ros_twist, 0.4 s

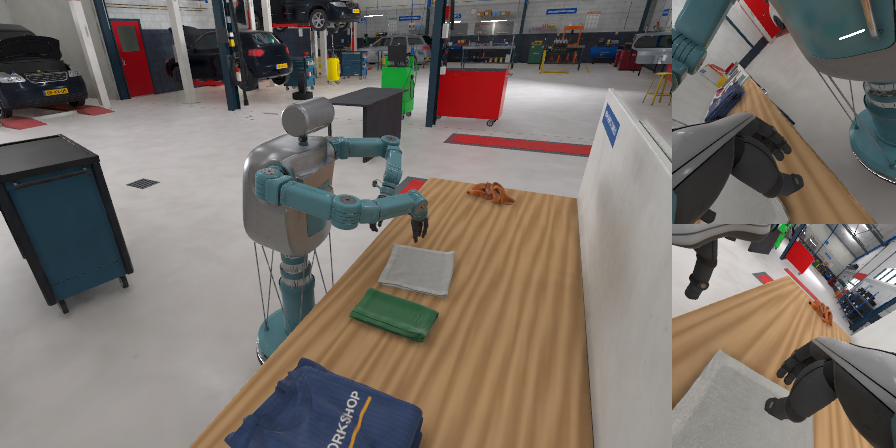R 546 69 891, 0 0 -100, 14 99 0, 33, tips 15 23 125, 21 71 125, 4 71 125. L 363 95 890, 0 0 -100, 14 99 0, 33, tips 15 -23 125, 21 -70 125, 4 -71 125. Base. Camera 820 -1253 1623, -39 80 -45, 91 42 -3

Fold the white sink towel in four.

right_twist: {linear: {x: 0.000, y: 0.000, z: 0.000}, angular: {x: 0.00, y: 0.00, z: 0.00}}
right_gripper: {position: 0.033}
right_thumb: {thumb_x: 0.000, thumb_y: 0.000, thumb_z: 0.000}
right_index: {index_x: 0.000, index_y: 0.000, index_z: 0.000}
right_middle: {middle_x: 0.000, middle_y: 0.000, middle_z: 0.000}
left_twist: {linear: {x: 0.000, y: 0.000, z: 0.000}, angular: {x: 0.00, y: 0.00, z: 0.00}}
left_gripper: {position: 0.033}
left_thumb: {thumb_x: 0.000, thumb_y: 0.000, thumb_z: 0.000}
left_index: {index_x: 0.000, index_y: 0.000, index_z: 0.000}
left_middle: {middle_x: 0.000, middle_y: 0.000, middle_z: 0.000}
cmd_vel: {linear: {x: 0.229, y: -0.124}, angular: {z: 0.285}}
